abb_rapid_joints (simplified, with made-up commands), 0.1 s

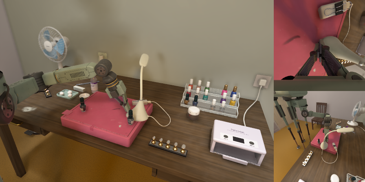R joints -33 78 79 114 100 80 -91, 678 -270 80, 15 -41 -90, 18 -88 43, 0. Torso joints 560. Camera -56 -601 593, 83 31 -45, 36 -93 2
MoveAbsJ [-33.4,78.2,78.7,114.4,100.4,79.5,-91.0], v10, fine, tool0;
g_MoveTo 0.0;
Set_torso [559.5];

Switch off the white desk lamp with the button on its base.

MoveAbsJ [-33.3,78.4,78.5,114.5,100.2,79.7,-91.2], v10, fine, tool0;
g_MoveTo 0.1;
